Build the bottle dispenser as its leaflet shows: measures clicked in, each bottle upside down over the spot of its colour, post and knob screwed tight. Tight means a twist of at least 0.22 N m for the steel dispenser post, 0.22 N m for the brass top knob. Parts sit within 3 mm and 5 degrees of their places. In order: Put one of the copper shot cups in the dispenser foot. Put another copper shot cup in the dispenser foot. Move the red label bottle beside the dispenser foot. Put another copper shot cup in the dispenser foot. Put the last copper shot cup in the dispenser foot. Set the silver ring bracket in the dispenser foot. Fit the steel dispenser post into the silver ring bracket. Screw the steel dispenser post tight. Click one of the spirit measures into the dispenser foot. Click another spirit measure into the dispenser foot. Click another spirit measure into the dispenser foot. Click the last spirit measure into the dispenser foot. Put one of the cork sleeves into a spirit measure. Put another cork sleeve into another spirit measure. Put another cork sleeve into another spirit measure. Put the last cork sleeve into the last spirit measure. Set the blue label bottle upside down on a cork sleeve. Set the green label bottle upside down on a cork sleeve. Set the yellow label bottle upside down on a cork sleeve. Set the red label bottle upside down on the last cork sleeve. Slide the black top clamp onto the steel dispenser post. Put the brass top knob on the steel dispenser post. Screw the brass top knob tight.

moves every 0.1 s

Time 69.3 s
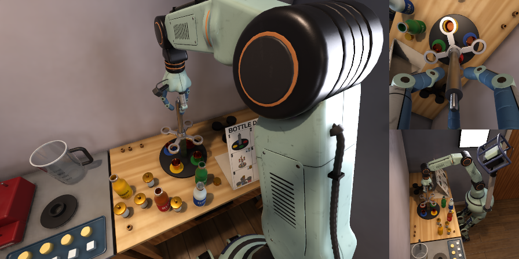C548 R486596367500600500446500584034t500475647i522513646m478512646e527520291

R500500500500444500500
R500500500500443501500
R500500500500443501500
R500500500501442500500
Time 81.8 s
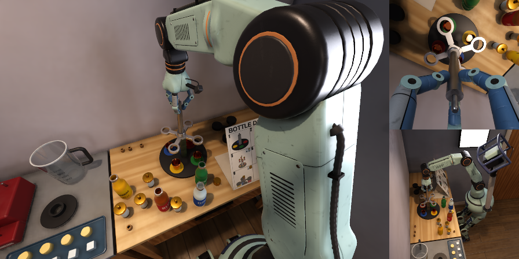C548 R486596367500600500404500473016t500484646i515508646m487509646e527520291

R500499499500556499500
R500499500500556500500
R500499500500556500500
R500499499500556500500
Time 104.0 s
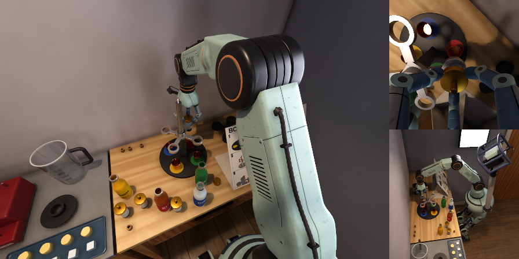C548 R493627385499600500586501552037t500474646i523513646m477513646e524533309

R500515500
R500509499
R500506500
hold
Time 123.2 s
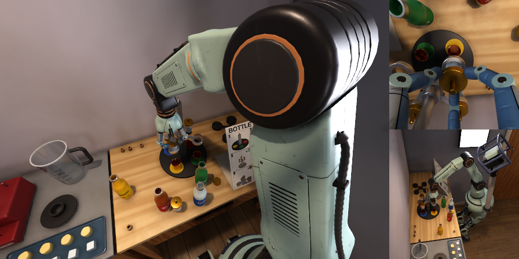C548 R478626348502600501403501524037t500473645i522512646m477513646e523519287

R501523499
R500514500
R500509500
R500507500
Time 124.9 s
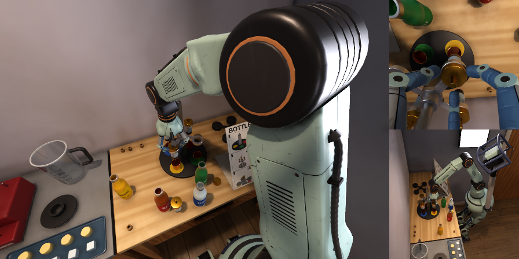C548 R478626348501600502403501524048t500467646i527515647m472516646e523520288

R510471480
R516480465499498500500
R521493452499498500500t500500501
R519508444499498500500
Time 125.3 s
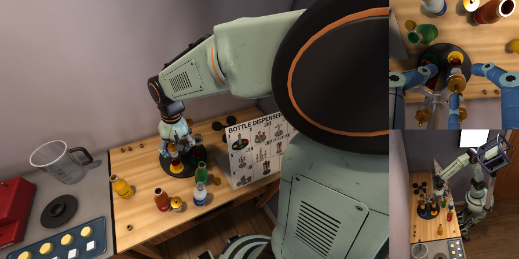C548 R485618334500600501402500522058t500463646i532518647m468519646e533513275

R513520442499498500500
R501530446
R491537450499499500500
R487546460
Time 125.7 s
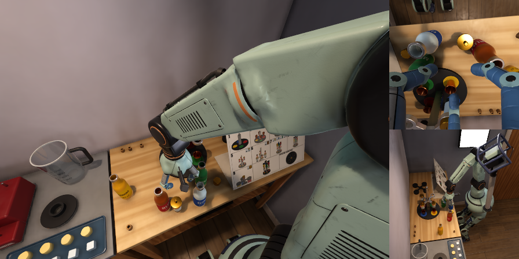C547 R486630310500600501402500519058t500463647i532518647m468519646e536511268

R488551471
R493544484
R497532493
R500516499
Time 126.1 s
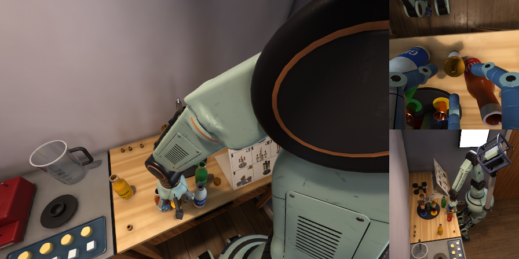C548 R482649302500600501402500519058t500463647i532518647m468519646e525515275

hold
R500500500
hold
R499502500
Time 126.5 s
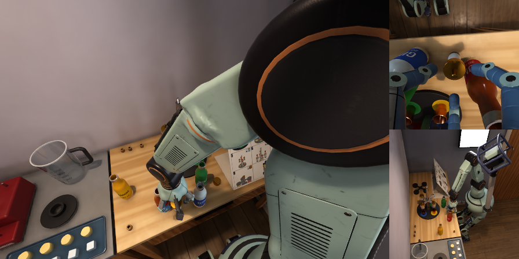C548 R482650302500600500402500519058t500463647i532518647m468519646e524515276

R500511500
R500519500
R500521500
R500517500
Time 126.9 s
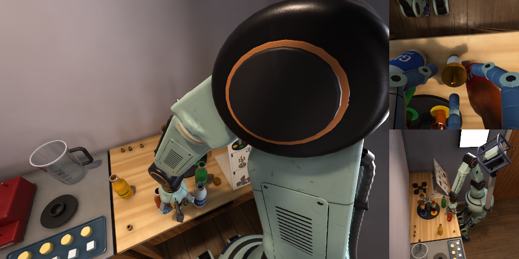C548 R482656302500600500402500519058t500463647i532518647m468519646e519518280

R500509500
hold
hold
Rt500506500i495498500m504498501
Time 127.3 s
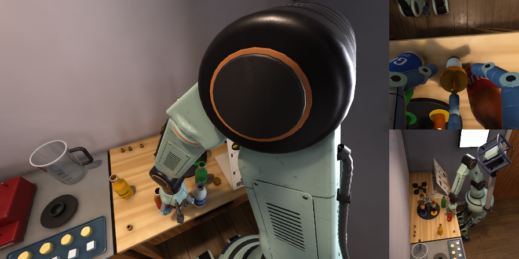C548 R482659302500600500402500519058t500464647i532518647m468519646e517519281

hold
Rt500506500i496498500m504498500
Rt500506500i496497500m505497500
Rt500506500i496497500m505497500
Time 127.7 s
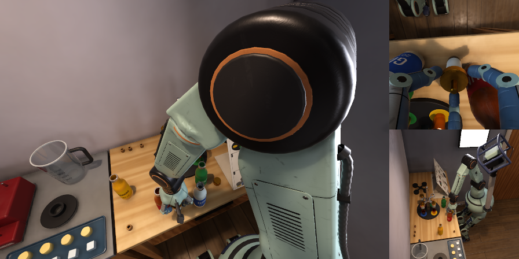C548 R482659302500600500402500519044t500472647i527515647m474516647e517519281

Rt500506500i496497500
Rt500501500i496498500
Rt500505498i495497498m506496497
Rt500513494i485491493m517490492
Rt500521491i477487488m525485487
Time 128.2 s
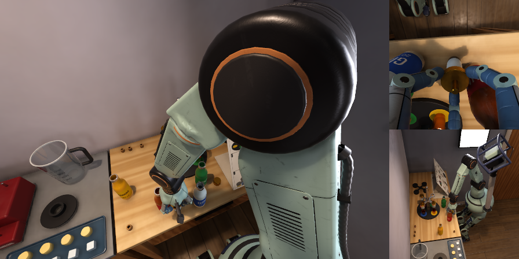C548 R482659302500600500402500519039t500475647i524514646m476514646e517519281

R500498500t500519491
R501488502
R502475504t500518492
R505459510m523486488
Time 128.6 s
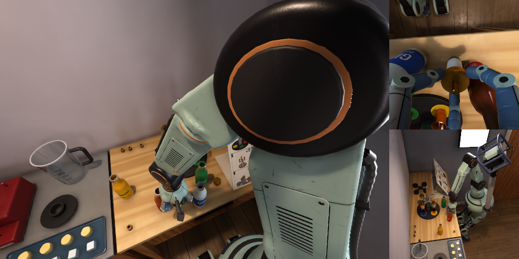C548 R483653303500600501402500519037t500476646i524514646m476514646e521516278

R509446516499502500500t500519491i476486487m524485487
R511440522499506500500t500521490i474485485m526484485
R512441525500511500500
R513443528500516499500
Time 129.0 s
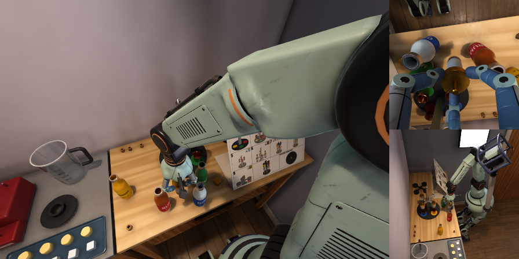C548 R487629311499600500404499528037t500476646i524514646m476514646e538510267

R514446531500519499500
R514451537500520499500
R514459543500520499500
R514472551500519499500
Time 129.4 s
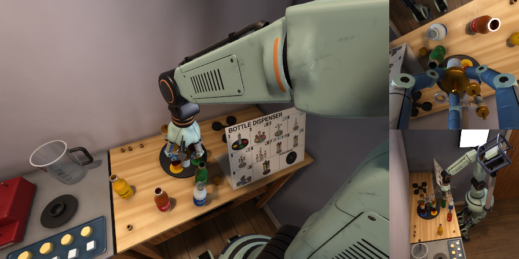C547 R493608326499600500416499554037t500476646i524514646m476514646e542509263

R516483558500520499500
R517490559501518499500
R518495554501516499500
R515508542501511499500
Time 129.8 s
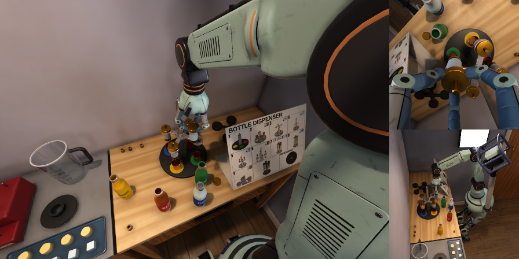C548 R501602350500600500433500574037t500476646i524514646m476514646e536513275

R511521529501506499500
R506526516501503499500
R503525507
R501515502
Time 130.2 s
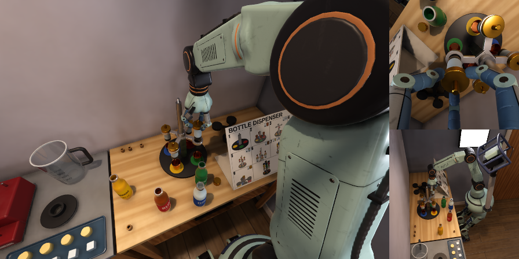C548 R504612358501600500437501578037t500476646i524514646m476514646e534516284

R500505500
Rt500518492i477487488m524486488
Rt500514494i481490491m519489491
hold
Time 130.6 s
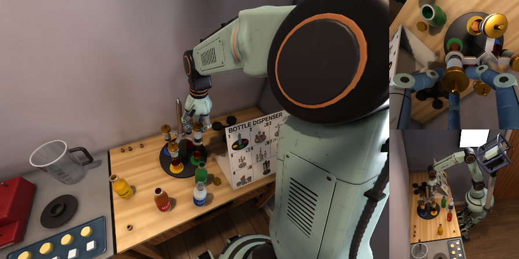C548 R504613359501600501437500578037t500476646i524514646m476514646e534516284

R500503500501500501500
R500505500t500515494
R500504499
R500503500
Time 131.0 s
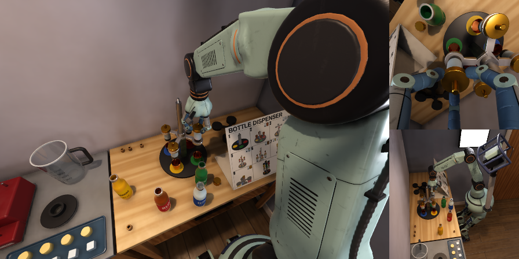C548 R504615358500600501437499578037t500475646i524514646m476514646e534516284

R500503500
R500503500
hold
hold
hold
